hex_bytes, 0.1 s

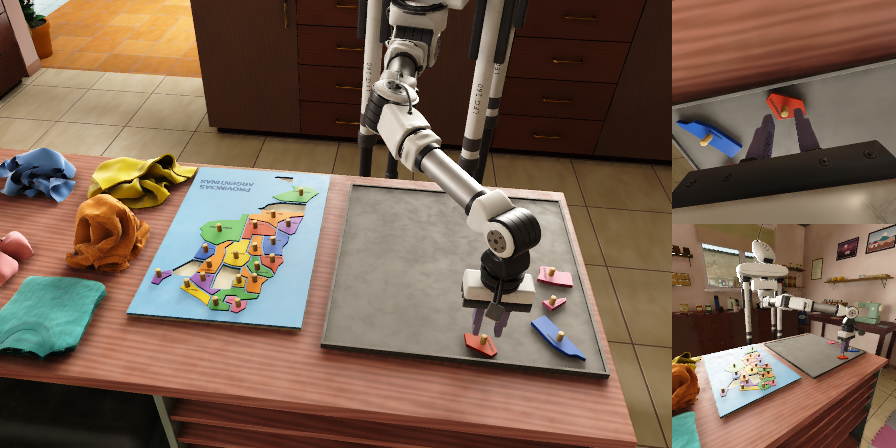R 274 793 665, 0 100 0, -99 0 10, 28. Base. Camera 1631, 0 64 77, 100 -1 0

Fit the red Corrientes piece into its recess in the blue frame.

80680182D800800800BF7800800800
